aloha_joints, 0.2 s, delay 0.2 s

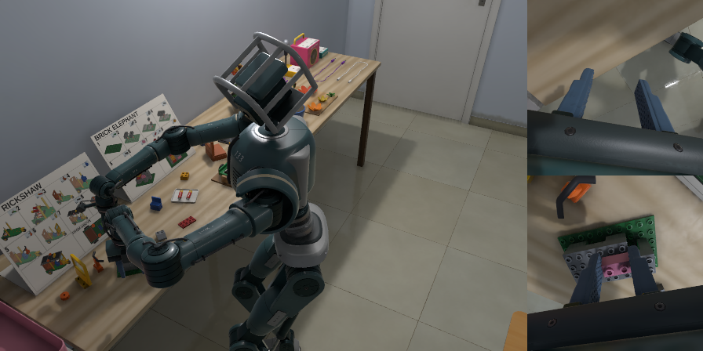R joints 78 0 -88 51 -100 84 -145, 555 16 95, 0 1 -100, 28 -96 -1, 31. L joints 93 46 -104 104 89 -79 -16, 448 203 130, -1 2 -100, -96 -27 0, 50. Torso joints 401. Base. Camera 36 1194 1194, 1 -81 -59, -100 0 -2
[1.621, 0.802, -1.822, 1.821, 1.550, -1.374, -0.284, 0.45, 1.370, -0.008, -1.530, 0.885, -1.747, 1.469, -2.528, 0.28, 0.401, 0.000, 0.000, 0.000]

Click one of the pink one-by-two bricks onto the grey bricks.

[1.620, 0.802, -1.822, 1.821, 1.550, -1.375, -0.283, 0.45, 1.355, -0.040, -1.544, 0.827, -1.756, 1.461, -2.540, 0.01, 0.401, 0.000, 0.000, 0.000]
